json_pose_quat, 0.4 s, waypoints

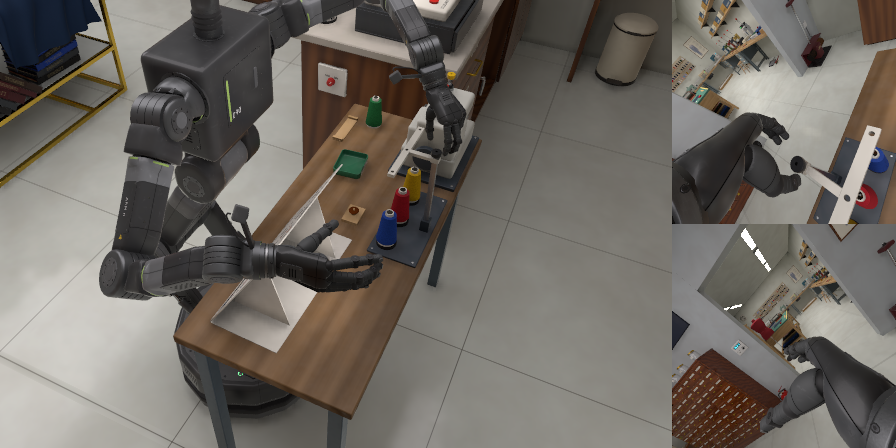R 502 -352 487, 46 88 -7, 89 -46 6, 96, tips 15 -12 123, 21 106 124, 4 106 125, -13 107 122, -28 104 102. L 504 202 322, 5 -1 -100, -82 56 -5, 56, tips 15 -12 124, 24 -83 126, 6 -82 126, -10 -40 66, -21 -39 60. Base. Camera 748 -1006 1240, -28 64 -71, 91 42 3
{"right": {"position": [0.502, -0.352, 0.487], "rotation": [0.334, -0.614, -0.399, -0.594], "gripper": 0.096, "thumb": [0.015, -0.012, 0.123], "index": [0.021, 0.106, 0.124], "middle": [0.004, 0.106, 0.125], "ring": [-0.013, 0.107, 0.122], "little": [-0.028, 0.104, 0.102]}, "left": {"position": [0.504, 0.202, 0.322], "rotation": [0.021, -0.467, 0.884, -0.019], "gripper": 0.056, "thumb": [0.015, -0.012, 0.124], "index": [0.024, -0.083, 0.126], "middle": [0.006, -0.082, 0.126], "ring": [-0.010, -0.040, 0.066], "little": [-0.021, -0.039, 0.060]}, "base": [0.000, 0.000, 0.000]}

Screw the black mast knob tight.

{"right": {"position": [0.503, -0.353, 0.486]}, "left": {"position": [0.471, 0.190, 0.331], "rotation": [0.064, -0.534, 0.843, -0.029], "gripper": 0.057, "thumb": [0.015, -0.011, 0.124], "middle": [0.006, -0.083, 0.125]}}
